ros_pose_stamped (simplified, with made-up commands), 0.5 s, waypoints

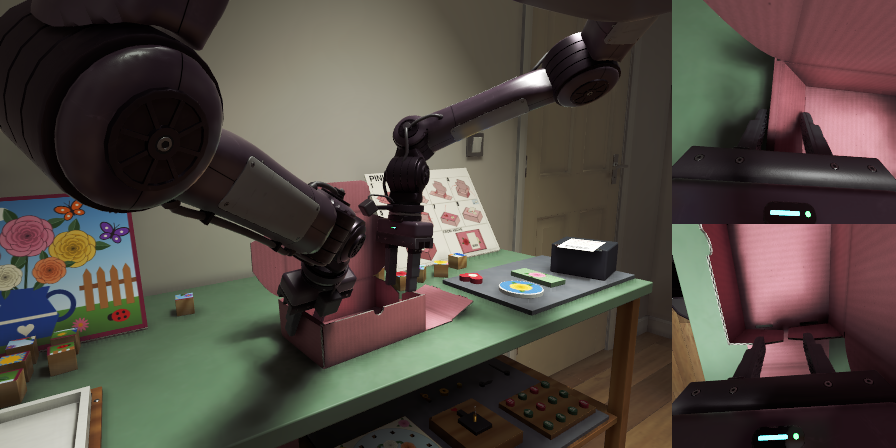R 487 -127 75, -4 11 -99, 100 6 -3, 47. L 485 83 45, 55 1 -84, 6 -100 3, 42. Base. Camera -93 346 323, 85 -49 -17, -50 -86 -3
right_pose: {position: {x: 0.4872, y: -0.1274, z: 0.0755}, orientation: {x: -0.684, y: -0.727, z: -0.030, w: 0.052}}
right_gripper: {position: 0.0471}
left_pose: {position: {x: 0.4849, y: 0.0825, z: 0.0447}, orientation: {x: 0.958, y: 0.036, z: 0.286, w: 0.006}}
left_gripper: {position: 0.0418}
base: {forward: 0.0000, left: 0.0000, turn_left: 0.000}

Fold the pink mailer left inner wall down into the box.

right_pose: {position: {x: 0.4853, y: -0.1290, z: 0.0586}, orientation: {x: -0.686, y: -0.725, z: -0.022, w: 0.054}}
right_gripper: {position: 0.0480}
left_pose: {position: {x: 0.4860, y: 0.0904, z: 0.0258}, orientation: {x: 0.959, y: 0.030, z: 0.283, w: -0.011}}
left_gripper: {position: 0.0417}
base: {forward: -0.0001, left: 0.0002, turn_left: 0.000}
